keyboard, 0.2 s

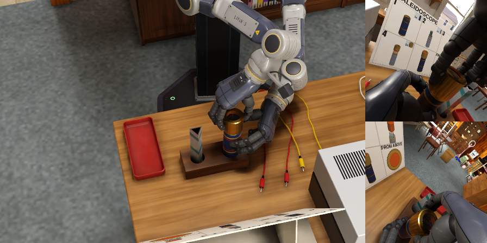R 80 1140 893, 0 100 1, -95 0 -31, 47, tips 15 15 125, 24 77 126, 7 77 126, -10 40 66, -21 39 59. L 81 1213 893, -91 37 -20, -22 0 98, 36, tips 15 -21 124, 23 -71 126, 6 -72 125, -10 -43 56, -22 -42 51. Base. Camera 1311, -3 79 62, 100 4 0

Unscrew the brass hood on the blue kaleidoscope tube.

R> q1 x17 thumb 0 -4 0 index 0 1 0 middle 0 3 -1 L> x15
